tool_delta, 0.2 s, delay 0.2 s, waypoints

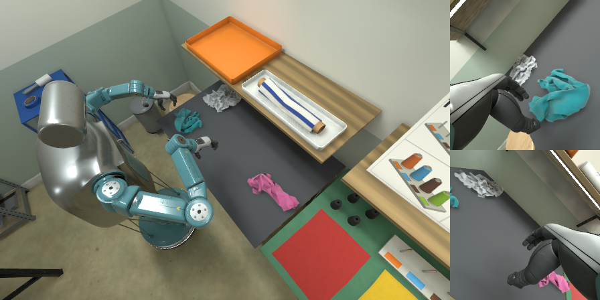R -207 871 501, 0 100 0, 80 0 60, 69, tips 15 5 125, 21 88 126, 4 88 126. L -467 931 871, -1 100 0, -88 -1 -48, 53, tips 15 -13 125, 21 -78 126, 5 -84 126. Base. Camera 1073, -11 86 50, 99 13 0

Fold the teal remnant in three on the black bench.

R500500500498500500501t500500500m500501499 L490496510501500517484t500491500i500505500m500512500 B500499500
